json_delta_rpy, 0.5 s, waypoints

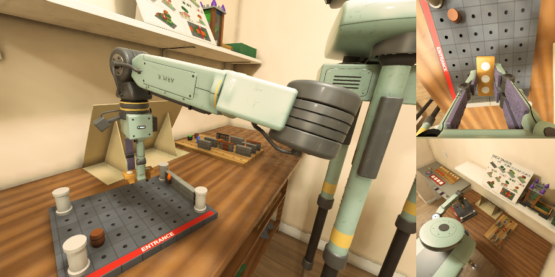R 594 336 131, 0 0 -100, 88 -48 0, 26. Base. Camera 254 662 355, 41 -87 -28, -90 -44 6

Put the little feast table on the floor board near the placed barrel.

{"arm": {"position": {"x": 3.9, "y": 57.1, "z": -10.3}, "rotation": {"roll": 0.3, "pitch": -0.1, "yaw": 6.2}, "grip": 0.00}, "base": {"forward": 0.0, "left": -0.2, "turn_left": 0.0}}
